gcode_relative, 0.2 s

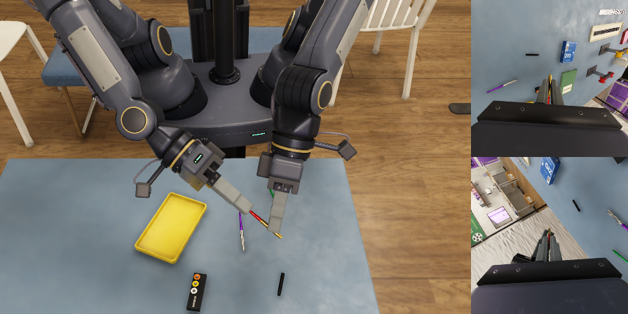R 537 -38 171, 56 69 -46, -55 -10 -83, 3. L 566 9 152, 50 -25 -83, 79 -27 55, 6. Camera 972 -117 750, -68 10 -72, 14 99 0

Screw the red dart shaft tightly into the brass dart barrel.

T1 G91 G1 X0.0 Y0.0 Z0.0 A0.0 B0.0 C0.0 S14.3
T2 G91 G1 X0.0 Y0.0 Z0.0 A0.0 B0.0 C0.0 S0.0
